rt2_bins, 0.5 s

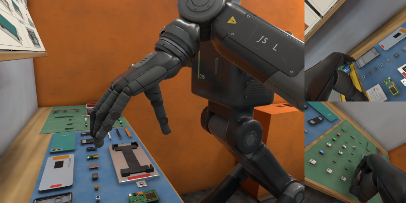R 377 -359 38, 2 -3 -100, 100 -2 2, 4, tips 18 33 106, 18 61 108, 6 43 74, -10 40 66, -21 39 59. L 431 318 187, 0 0 -100, -100 0 0, 96, tips 15 12 123, 21 -106 124, 4 -106 125, -13 -107 122, -28 -104 102. Base. Camera 503 635 316, -30 -93 -23, -95 30 3

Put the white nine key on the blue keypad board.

0 123 138 120 134 122 128 244 128 128 128 128 128 128 128 128 128 128 128 128 128 128 128 128 128 128 128 128 128 0 128 128 128 128 128 128 128 128 128 128 128 128 128 128 128 128 128 128
